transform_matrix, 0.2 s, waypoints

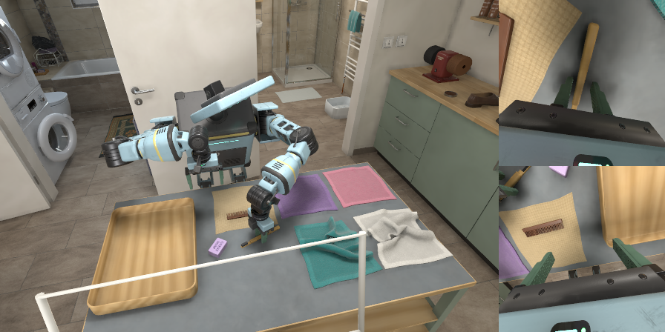R 424 -85 182, 0 0 -100, 0 -100 0, 110. L 593 94 13, -1 0 -100, 94 34 -1, 34. Base. Camera 1314 -57 910, -79 13 -60, 19 98 -4
right matrix: 1.000 0.000 0.000 0.424 0.000 -1.000 0.000 -0.085 0.000 0.000 -1.000 0.182; gripper: 0.110
left matrix: -0.335 0.942 -0.009 0.593 0.942 0.335 0.002 0.094 0.005 -0.007 -1.000 0.013; gripper: 0.034
base: 0.000 0.000 0.000

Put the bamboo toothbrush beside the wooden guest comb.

right matrix: 1.000 0.000 0.000 0.424 0.000 -1.000 0.000 -0.084 0.000 0.000 -1.000 0.182
left matrix: -0.335 0.942 -0.009 0.593 0.942 0.335 0.002 0.094 0.005 -0.008 -1.000 0.012; gripper: 0.031
